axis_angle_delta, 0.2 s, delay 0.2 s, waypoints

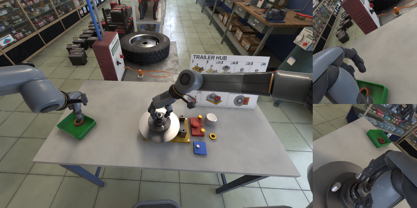R 488 -36 987, 0 0 -100, 1 100 0, 33, tips 17 22 123, 26 72 125, 6 72 124, -13 40 66. L 489 303 1038, 1 0 -100, -97 -26 -1, 29, tips 18 -16 108, 27 -78 109, 6 -44 75, -13 -40 66. Head -2 49. Camera 127 -3 1481, 66 -2 -75, -4 -100 0

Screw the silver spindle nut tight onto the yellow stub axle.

right position: 0.3 0.1 -0.1; rotation: 0.01 -0.01 1.00 49.1; gripper: 3.3; thumb: -0.1 0.0 0.0; index: 0.0 0.0 0.0; middle: 0.0 0.1 0.0; ring: 0.0 0.0 0.1
left position: 0.0 0.1 -0.1; rotation: 0.41 0.85 0.34 0.2; gripper: 2.9; thumb: 0.0 0.1 0.1; index: 0.0 0.0 0.0; middle: 0.0 0.0 -0.1; ring: 0.0 0.0 0.0
